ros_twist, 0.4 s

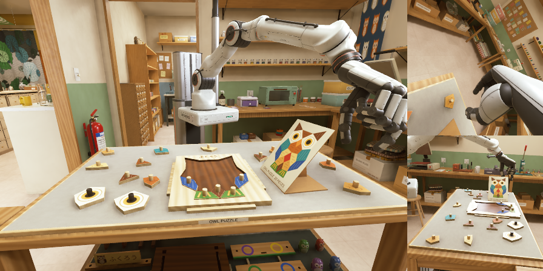R 901 -6 974, 2 -31 -95, 100 7 0, 26, tips 21 33 177, 21 100 178, 9 61 105, -14 57 94, -30 55 85. Base. Camera 1107 -564 1119, -85 45 -27, 48 88 -1

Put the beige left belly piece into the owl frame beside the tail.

twist: {linear: {x: 0.000, y: 0.025, z: -0.139}, angular: {x: -0.01, y: 0.00, z: 0.05}}
gripper: {position: 0.026}
thumb: {thumb_x: 0.000, thumb_y: 0.000, thumb_z: 0.000}
index: {index_x: 0.000, index_y: 0.000, index_z: 0.000}
middle: {middle_x: 0.000, middle_y: 0.000, middle_z: 0.000}
ring: {ring_x: 0.000, ring_y: 0.000, ring_z: 0.000}
little: {little_x: 0.000, little_y: 0.000, little_z: 0.000}
cmd_vel: {linear: {x: 0.000, y: 0.000}, angular: {z: 0.000}}
